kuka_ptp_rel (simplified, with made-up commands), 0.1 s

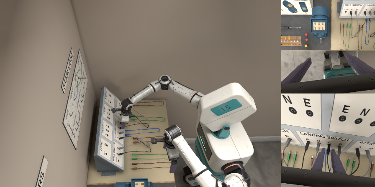R joints 92 53 -99 78 87 -74 35, 577 -373 923, 18 -3 -98, -15 -99 0, 24. L joints 139 23 -100 93 -45 98 -111, 365 74 1229, 0 0 -100, 0 -100 0, 128. Torso joints 388. Base. Camera 580 608 2427, -9 -64 -76, -99 17 -2

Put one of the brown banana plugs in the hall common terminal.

R: PTP_REL {A1 1.86, A2 1.57, A3 -1.26, A4 5.94, A5 -1.68, A6 0.89, A7 4.41}
R: GRIP(0.0)
L: PTP_REL {A1 0.04, A2 -0.01, A3 0.03, A4 -0.17, A5 0.04, A6 0.13, A7 -0.09}
SET_torso({t1 -1.0})
